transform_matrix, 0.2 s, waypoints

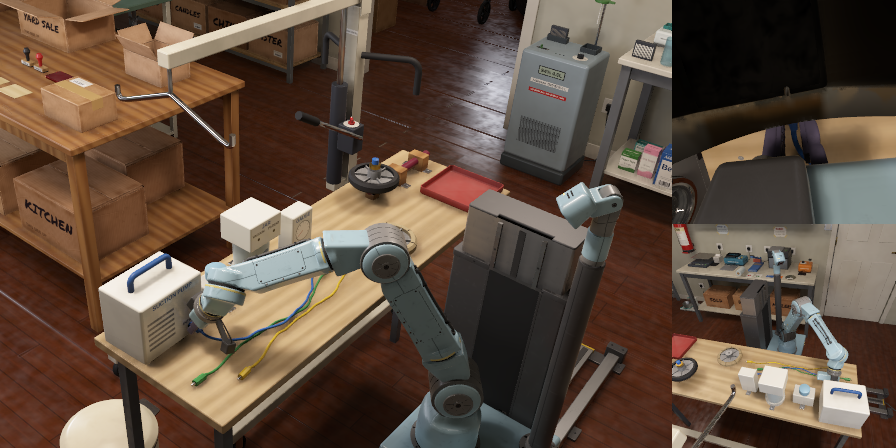R 403 -485 34, 3 -52 -85, -100 -6 0, 14. Base. Camera 1273 533 1174, -67 -50 -54, -62 78 6
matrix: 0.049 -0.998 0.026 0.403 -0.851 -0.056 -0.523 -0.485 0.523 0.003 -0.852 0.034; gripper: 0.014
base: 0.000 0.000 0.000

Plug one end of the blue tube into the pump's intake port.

matrix: 0.049 -0.998 0.026 0.403 -0.851 -0.056 -0.523 -0.485 0.523 0.004 -0.852 0.034; gripper: 0.024
